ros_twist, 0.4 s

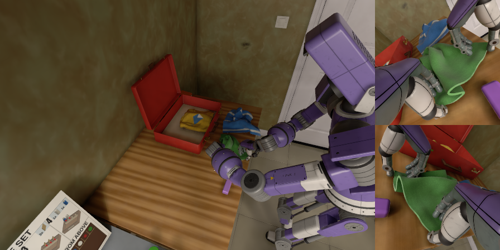R 369 -133 16, 4 -2 -100, 81 -59 5, 29, tips 14 21 125, 21 65 126, 4 67 125, -13 67 121. L 494 -71 16, 1 -6 -100, -6 100 -6, 27, tips 15 -23 125, 21 -66 125, 4 -65 125, -13 -65 122. Base. Camera 348 735 1009, 28 -68 -67, -94 -35 -3

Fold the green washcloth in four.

right_twist: {linear: {x: 0.007, y: -0.005, z: 0.003}, angular: {x: 0.00, y: 0.00, z: 0.00}}
right_gripper: {position: 0.012}
right_thumb: {thumb_x: 0.002, thumb_y: 0.014, thumb_z: 0.001}
right_index: {index_x: 0.000, index_y: -0.020, index_z: 0.001}
right_middle: {middle_x: 0.000, middle_y: -0.016, middle_z: 0.001}
right_ring: {ring_x: 0.000, ring_y: -0.013, ring_z: 0.000}
left_twist: {linear: {x: 0.000, y: -0.011, z: 0.003}, angular: {x: 0.00, y: 0.00, z: 0.00}}
left_gripper: {position: 0.011}
left_thumb: {thumb_x: 0.000, thumb_y: -0.017, thumb_z: 0.001}
left_index: {index_x: 0.000, index_y: 0.018, index_z: 0.000}
left_middle: {middle_x: 0.000, middle_y: 0.014, middle_z: 0.000}
left_ring: {ring_x: 0.000, ring_y: 0.016, ring_z: 0.000}
cmd_vel: {linear: {x: 0.000, y: 0.000}, angular: {z: 0.000}}
